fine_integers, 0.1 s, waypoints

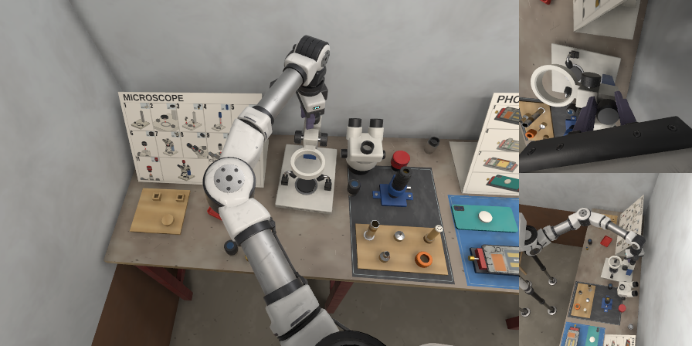R 860 -101 204, 1 0 -100, 100 8 1, 33. Base. Camera 268 73 924, 53 -2 -85, -17 -98 -8
85963,-10105,20421,21305,23025,142,3319,0,0,0

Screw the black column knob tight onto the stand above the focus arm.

85890,-10173,20521,21428,22931,33,26,12,5,4
